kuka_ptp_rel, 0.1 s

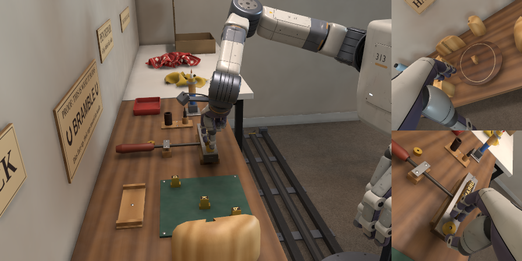R joints 109 26 -122 96 -88 100 -20, 530 -216 82, 1 0 -100, -10 -99 0, 31, tips 15 24 124, 24 69 125, 6 70 125, -10 40 66, -21 39 59. L joints 55 72 -18 113 74 -97 28, 490 400 271, 0 0 -100, -100 0 0, 96, tips 15 12 123, 21 -106 124, 4 -106 125, -13 -107 122, -28 -104 102. Torso joints 593. Base. Camera 818 654 539, -25 -87 -42, -96 29 -3

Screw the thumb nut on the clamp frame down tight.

R: PTP_REL {A1 1.26, A2 2.67, A3 -0.99, A4 4.95, A5 -6.62, A6 -4.25, A7 -8.21}
R: GRIP(31.0)
